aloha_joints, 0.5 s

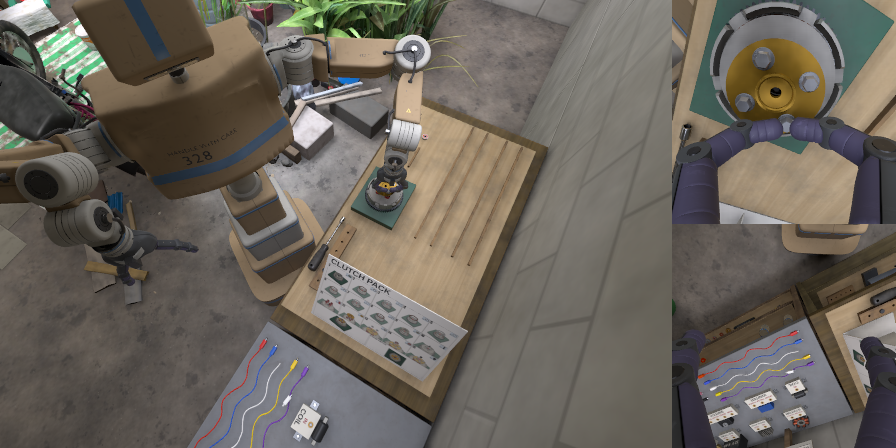R joints 144 27 -112 105 -84 46 71, 340 -227 1274, 0 0 -100, 0 100 0, 126, tips 0 -74 146, 0 74 147. L joints 90 66 -109 109 -71 -6 11, 314 421 957, 0 0 -100, 52 86 0, 4, tips 0 13 130, 0 -8 131. Torso joints 627. Base. Camera 715 34 1961, -35 16 -92, 49 87 -4
[1.564, 1.152, -1.905, 1.900, -1.247, -0.112, 0.186, 0.03, 0.000, 0.013, 0.130, 0.000, -0.008, 0.131, 2.509, 0.465, -1.957, 1.827, -1.458, 0.808, 1.243, 1.00, 0.000, -0.074, 0.146, 0.000, 0.074, 0.147, 0.627, 0.000, 0.000, 0.000]

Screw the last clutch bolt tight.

[1.629, 1.137, -1.999, 1.901, -1.205, -0.102, -0.983, 0.00, 0.000, 0.002, 0.124, 0.000, 0.008, 0.121, 2.509, 0.466, -1.958, 1.828, -1.458, 0.807, 1.242, 1.00, 0.000, -0.074, 0.146, 0.000, 0.074, 0.147, 0.627, 0.000, 0.000, 0.000]
